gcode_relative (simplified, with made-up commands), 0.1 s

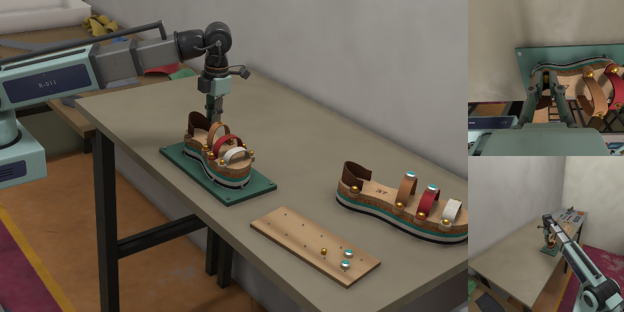R 542 -336 103, 0 0 -100, 0 -100 0, 12. Base. Camera -331 -1505 795, 56 68 -48, 80 -60 7

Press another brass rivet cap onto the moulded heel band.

G91 G1 X-0.2 Y0.1 Z-2.0 A0.0 B0.0 C0.0 S0.0
